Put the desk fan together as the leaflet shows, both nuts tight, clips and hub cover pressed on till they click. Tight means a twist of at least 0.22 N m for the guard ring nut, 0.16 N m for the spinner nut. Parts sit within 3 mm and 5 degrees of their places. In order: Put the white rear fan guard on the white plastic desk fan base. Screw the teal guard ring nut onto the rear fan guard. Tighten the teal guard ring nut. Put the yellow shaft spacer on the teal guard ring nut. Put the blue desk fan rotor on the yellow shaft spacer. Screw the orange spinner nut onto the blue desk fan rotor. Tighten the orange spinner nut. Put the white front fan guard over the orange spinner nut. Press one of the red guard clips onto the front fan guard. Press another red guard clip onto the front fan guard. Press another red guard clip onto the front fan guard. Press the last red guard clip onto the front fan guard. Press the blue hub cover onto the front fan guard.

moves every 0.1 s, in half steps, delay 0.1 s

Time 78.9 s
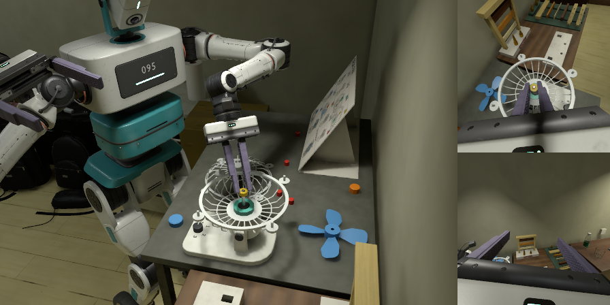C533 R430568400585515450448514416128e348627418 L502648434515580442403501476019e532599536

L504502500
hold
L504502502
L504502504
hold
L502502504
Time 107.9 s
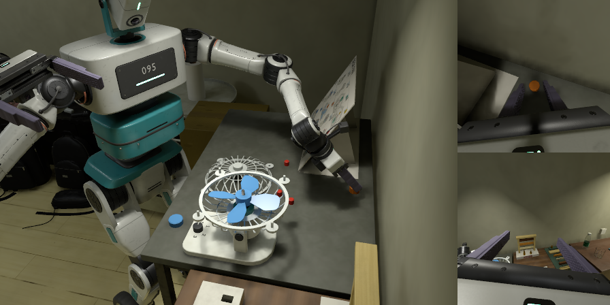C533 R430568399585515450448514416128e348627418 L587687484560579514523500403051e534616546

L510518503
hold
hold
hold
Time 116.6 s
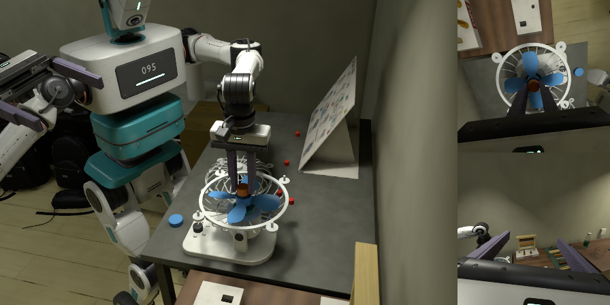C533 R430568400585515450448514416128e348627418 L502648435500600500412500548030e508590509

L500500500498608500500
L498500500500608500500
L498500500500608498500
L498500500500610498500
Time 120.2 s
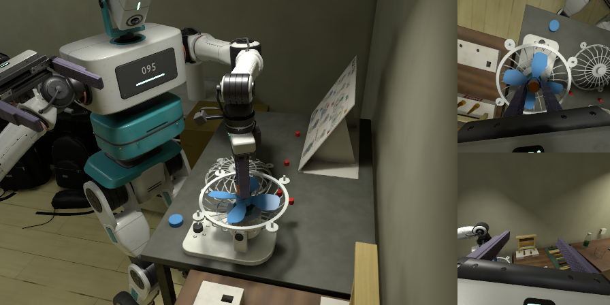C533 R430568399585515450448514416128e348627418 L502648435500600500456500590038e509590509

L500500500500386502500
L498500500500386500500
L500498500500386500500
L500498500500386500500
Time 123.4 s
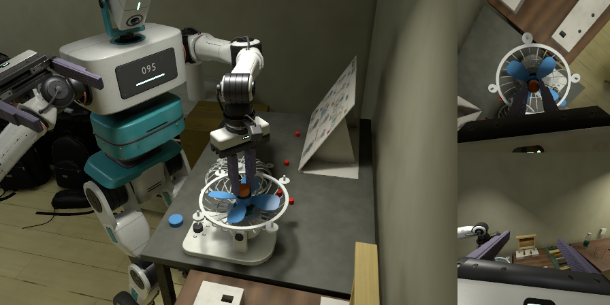C533 R430568399585515450448514416128e348627418 L502648435500600499405500469030e509589509

L500500502500616498500
L500500502500616498500
L500500502500614498500
L500500502500614498500
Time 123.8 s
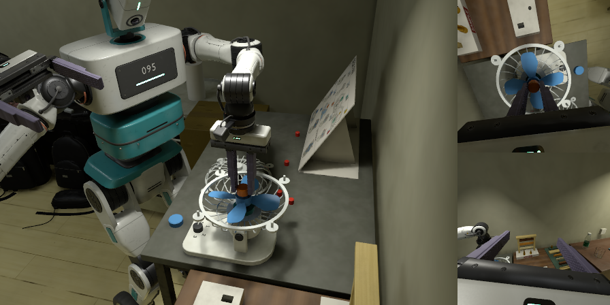C533 R430568399585515450448514416128e348627418 L502648435499600500415500552030e509589509

L500500502500614498500
L500500502500614498500
L500500502500614498500
L500500502500614498500
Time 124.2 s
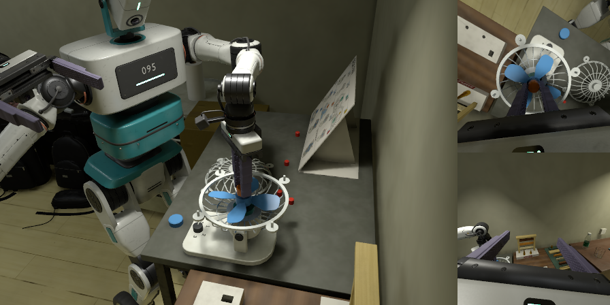C533 R430568399585515450448514416128e348627418 L502648435499600500484500599030e508590509

L500500502498614498500
L500500502500614500500
L500500502500614500500
L500500502500614500500
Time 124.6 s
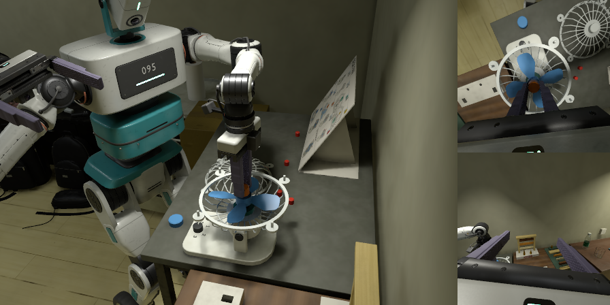C533 R430568399585515450448514416128e348627418 L502648435500600500572500569030e509590509

L500500502500614500500
L500500502500596500500
L500500502500552500500
hold
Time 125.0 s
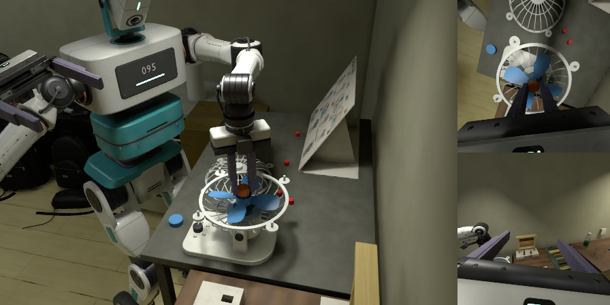C533 R430568399585515450448514416128e348627418 L502648435500600500599500513030e509590509

hold
L500500502500500500510
L500500502502500500508
hold
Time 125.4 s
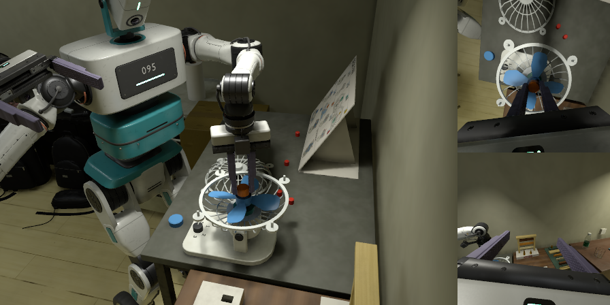C533 R430568399585515450448514416128e348627418 L502648435500600500600500510040e509590509

hold
L500500498500496500500
L500500498498460500500
L500500500498416500500
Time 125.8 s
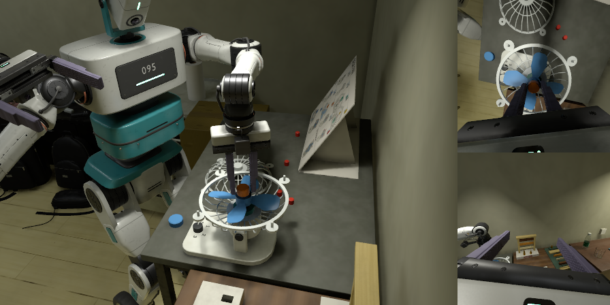C533 R430568399585515450448514416128e348627418 L502648435500600500598500522038e509590509

L500500502500392500500
L500500500500386502500
L500500498500386502500
L500500500500386500500
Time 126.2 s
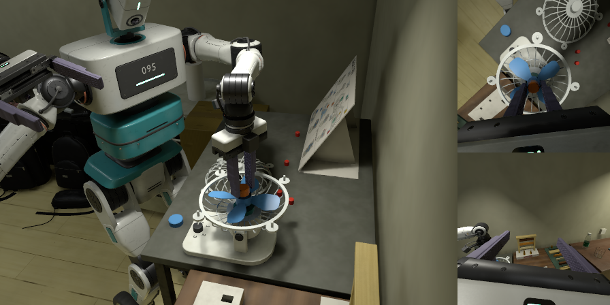C533 R430568399585515450448514416128e348627418 L502648435500600500549500587038e509590509

L500500500500386500500
L500500500500386500500
L502500500500386500500e500506500
L500500500500388500500
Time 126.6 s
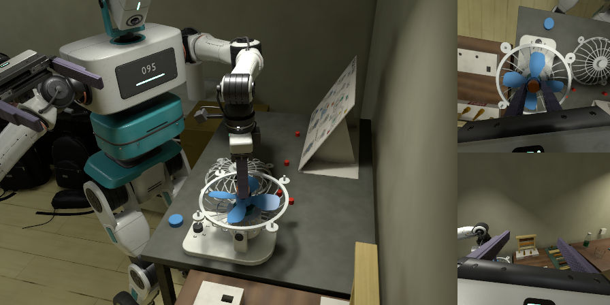C533 R430568399585515450448514416128e348627418 L502648435500600500477500597038e508590509

L498500500500386502500
L500500500500386500500
L500500500500386500500
L500500500500386500500
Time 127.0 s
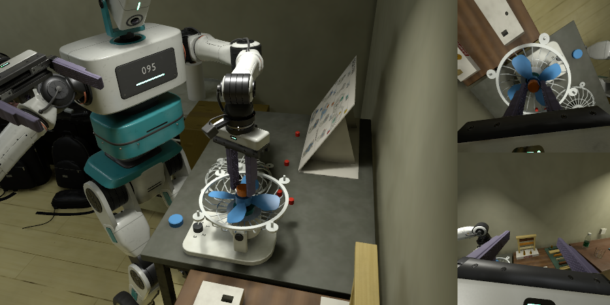C533 R430568399585515450448514416128e348627418 L502648435500600500407500536038e508590509

L500500500500386500500
L500500500500386500500
L500500500500386500500
L500500500500386500500
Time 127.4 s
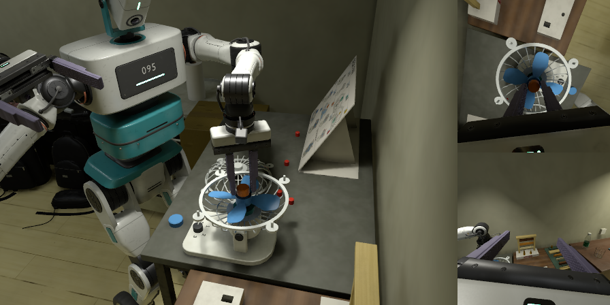C533 R430568399585515450448514416128e348627418 L502648435500600500412500453038e508590509

L500500500500386500500
L500500500500388500500
L500500500500388500500
L500500500500386500500
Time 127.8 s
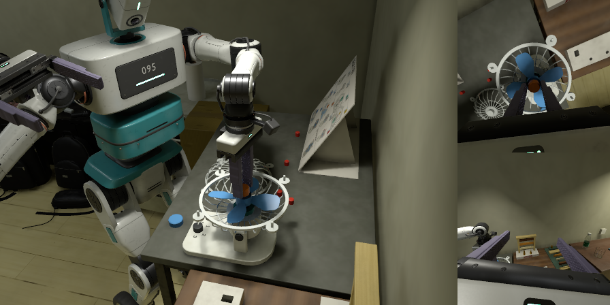C533 R430568399585515450448514416128e348627418 L502648435500600500467500405038e508589509

L500500500500386500500
L500500500500386500500
L500500500500386500500
L500500500500388500462
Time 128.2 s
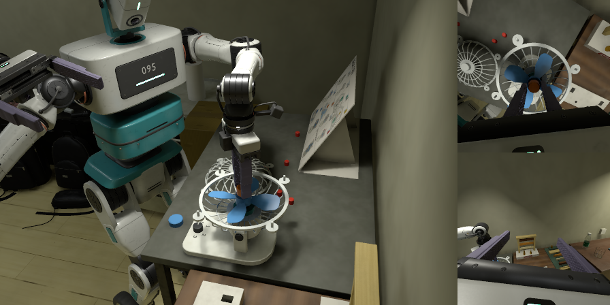C533 R430568399585515450448514416128e348627418 L502648435500600500551500414038e509589509

L500500500500424500500
L500500500500470500500
hold
hold
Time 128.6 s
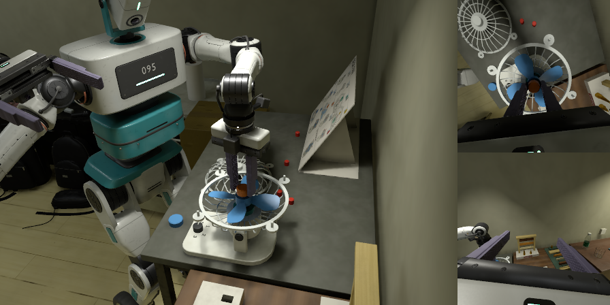C533 R430568399585515450448514416128e348627418 L502648435500600500583500444030e509589509

hold
L500500500500504500500
L500500500500540500500
L500500500500584500500
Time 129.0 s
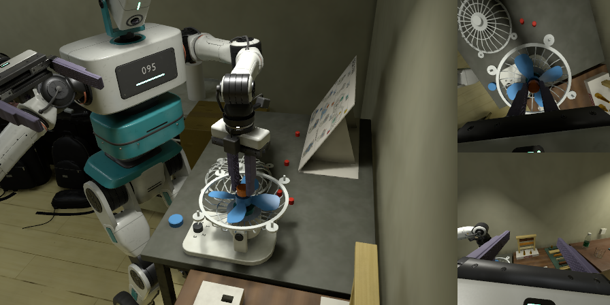C533 R430568399585515450448514416128e348627418 L502648435500600500576500435030e509589509

L500500500500608500500
L500500500500612500500
L500500502500614500500
L500500502500614500500
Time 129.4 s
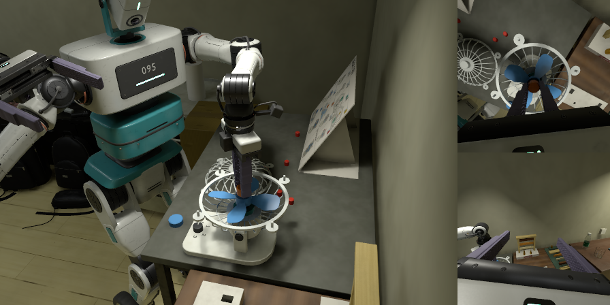C533 R430568399585515450448514416128e348627418 L502648435500600500503500400030e509589509

L498500502500614500500
L498500502500614498500
L500500502500614498500
L500500502500614500500
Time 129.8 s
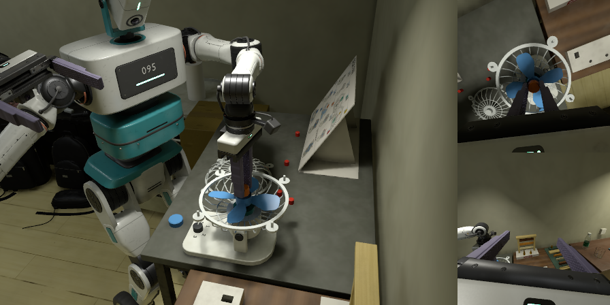C533 R430568399585515450448514416128e348627418 L502648435500600499434500425030e509589510

L500500502502614500500
L500500502502614500500
L500500502500614500500
L500500502500616498500
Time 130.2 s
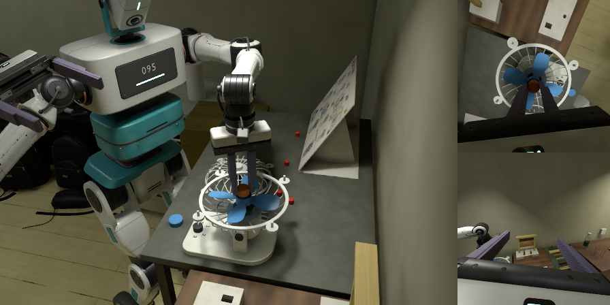C533 R430568399585515450448514416128e348627418 L502649435500600500400500501030e509590509

L500500502500616498500
L500500502500614498500
L500500502500614498500
L500500502500614498500
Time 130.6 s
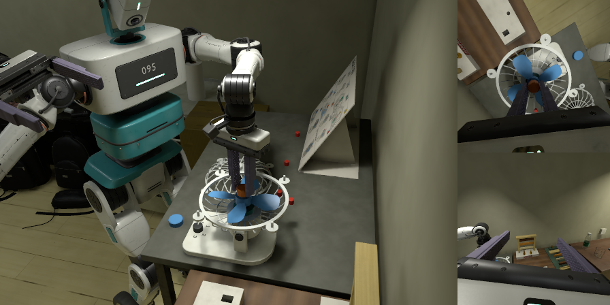C533 R430568399585515450448514416128e348627418 L502649435499600500436500577030e509590509

L500500502500614498500
L500500502500614498500
L500500502500614498500
L500500502500614500500
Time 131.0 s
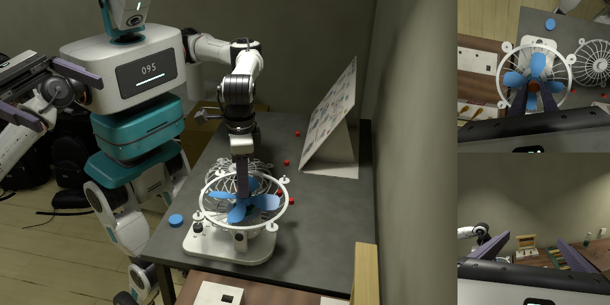C533 R430568399585515450448514416128e348627418 L502649435500600500527500596030e508590509

L500500502500614500500
L500500502500614500500
L500500500500614500500
L500500500500612500500
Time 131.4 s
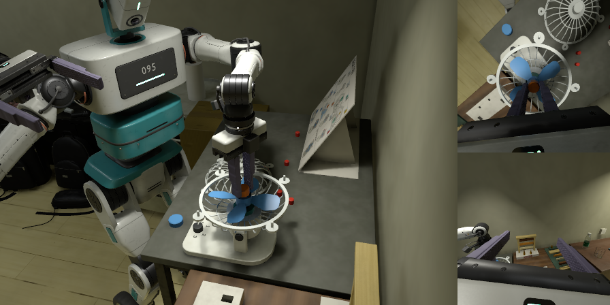C533 R430568399585515450448514416128e348627418 L502649435500600500586500552030e508590509

L500500500500576500500
L500500500500530500500
hold
hold
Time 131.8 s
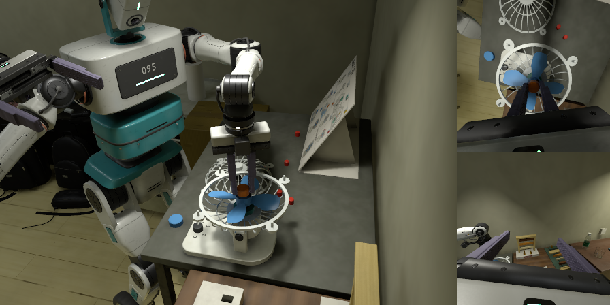C533 R430568399585515450448514416128e348627418 L502649435500600500600500509030e508590509

L500500500500500500510
L500500500500500500508
hold
hold
L500500500500482500500
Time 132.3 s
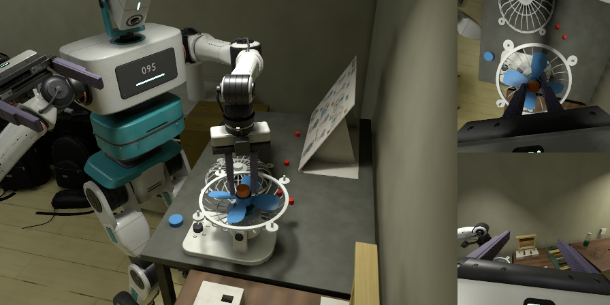C533 R430568399585515450448514416128e348627418 L502649435500600500600500509038e508590509

L500500500500438500500
L500500500500402500500
L500500500500388500500
L500500500500386500500
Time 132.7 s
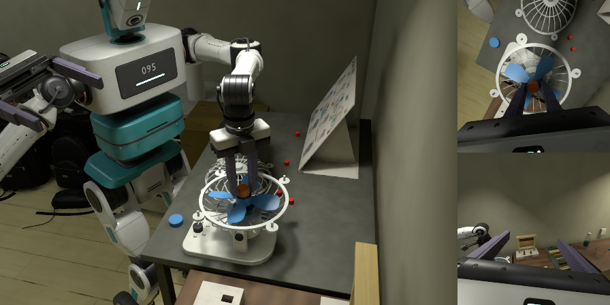C533 R430568399585515450448514416128e348627418 L502649435500600500582500558038e508590509

L500500500498386500500
L500500500498386500500
L500500500500386502500
L500500500500386502500
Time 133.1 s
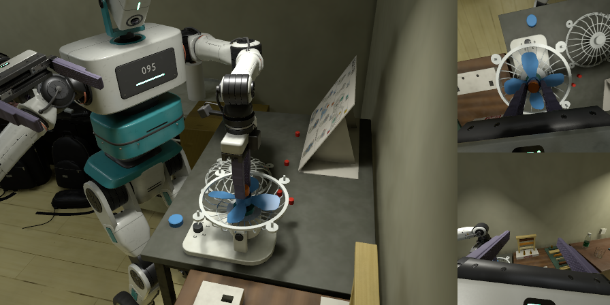C533 R430568400585515450448514416128e348627418 L502649435500600500509500600038e509590509

L500500500500386500500
L500498500500386500500
L500500500500386500500e500506500
L500500500500386500500
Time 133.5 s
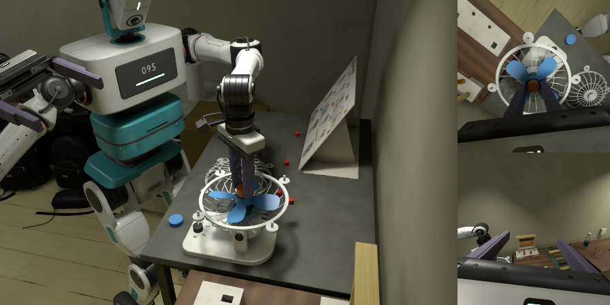C533 R430568399585515450448514416128e348627418 L502648435500600500431500572038e508590509

L500500500500386500500
L500500500500386500500
L500500500500386500500
L500500500500386500500
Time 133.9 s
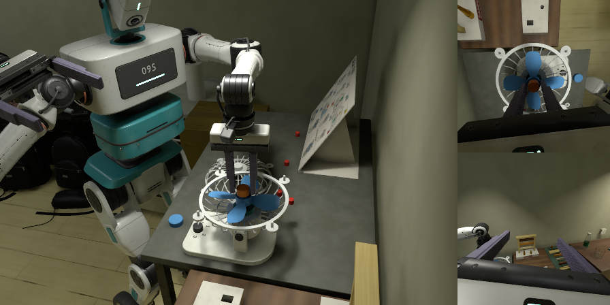C533 R430568399585515450448514416128e348627418 L502649435500600500400500494038e508590509

L500500500500386500500
L500500500500384500500
L500500500500384500500
L500500500500386500500
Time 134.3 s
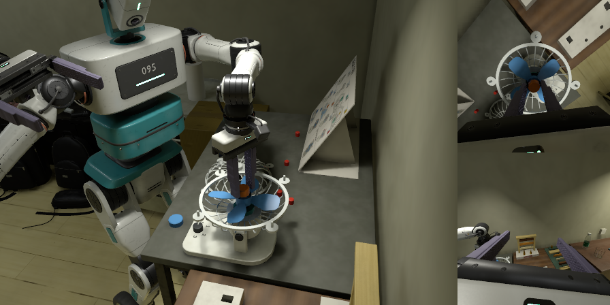C533 R430568399585515450448514416128e348627418 L502649435500600500440500420038e508590509

L500500500500386500500
L500500500500386500500
L500500500500386500500
L500500500500386500500
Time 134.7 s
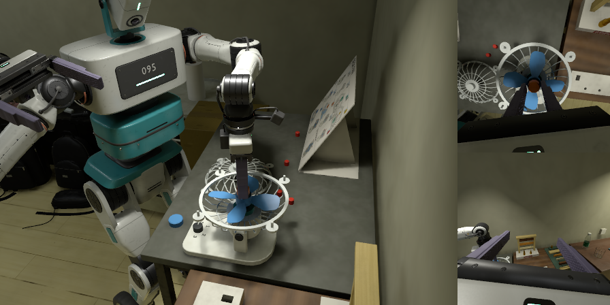C533 R430568399585515450448514416128e348627418 L502649435500600500522500402038e508589509

L500500500500386500500
L500500500500404500462
L500500500500448500500
hold
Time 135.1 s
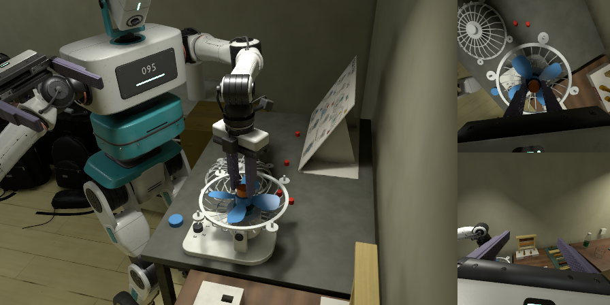C533 R430568399585515450448514416128e348627418 L502649435500600500582500443038e508589509

hold
hold
hold
L500500502500518500500
L500500502500562500500
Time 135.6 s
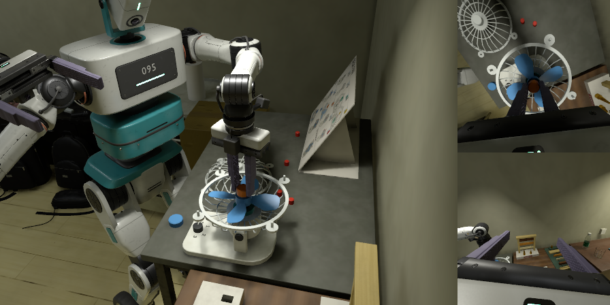C533 R430568399585515450448514416128e348627418 L502649435500600500582500443030e509589509

L500500502500598500500
L500500502500612500500
L500500502500614500500
L500500502500616500500
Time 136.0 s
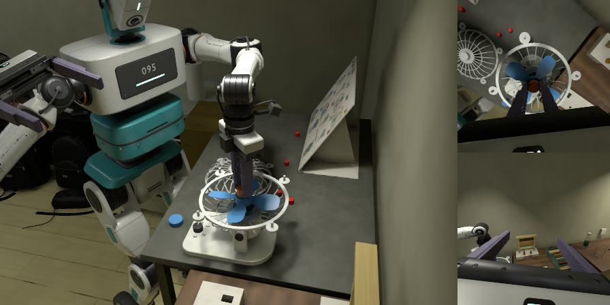C533 R430568399585515450448514416128e348627418 L502649435500600500525500403030e509589509

L500500502500616500500
L500500502500614500500
L500500502500614500500
L500500502500616498500
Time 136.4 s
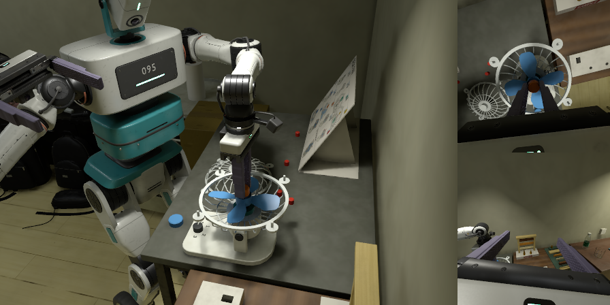C533 R430568399585515450448514416128e348627418 L502649435500600500435500424030e508590509

L500500502500616498500
L500500502500616500500
L500500502500614500500
L500500502500614500500
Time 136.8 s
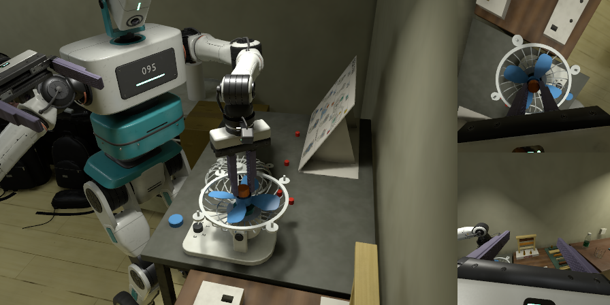C533 R430568399585515450448514416128e348627418 L502649435500600500401500490030e509590509

L500500502500616500500
L500500502500616498500
L500500502500614498500
L500500502500614498500
